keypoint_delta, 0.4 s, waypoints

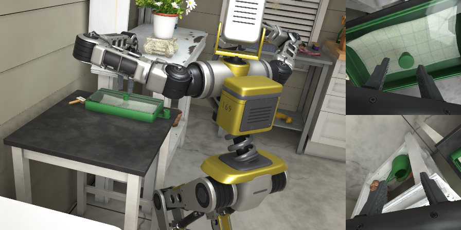R 246 386 1449, -21 95 21, -71 0 -71, 60. L -143 516 1348, 0 100 0, 74 0 -68, 50. Base. Camera 609, 5 41 91, 99 -12 0

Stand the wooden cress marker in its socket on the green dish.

R500500500 L437494504485501503502500485 B500500500
